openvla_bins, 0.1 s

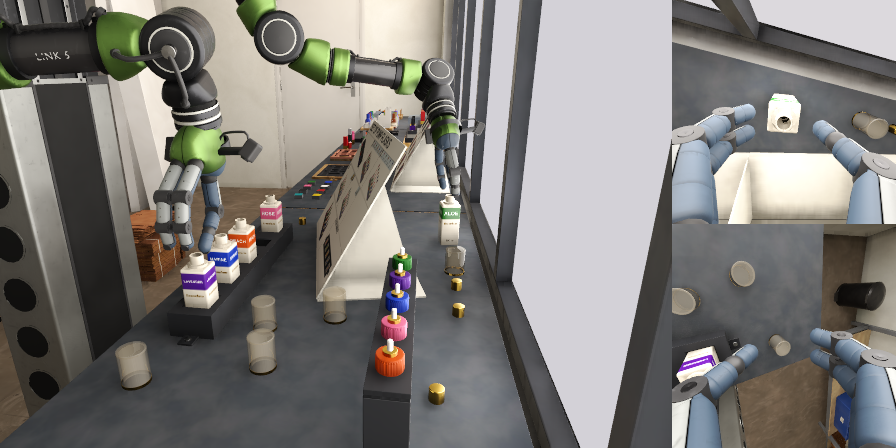R -182 19 576, -5 99 -12, -18 -12 -98, 52, tips 0 -35 145, 12 34 146, -12 34 146. L 255 -85 1007, 19 93 30, -3 32 -95, 57, tips 0 38 145, 12 -36 146, -12 -37 146. Base. Camera 377, -2 -95 -32

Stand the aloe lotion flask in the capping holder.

128 128 128 128 128 128 105 128 128 128 128 128 128 128 128 128 128 135 131 127 128 127 117 128 128 128 128 128 128 128 128 128 128 128 128
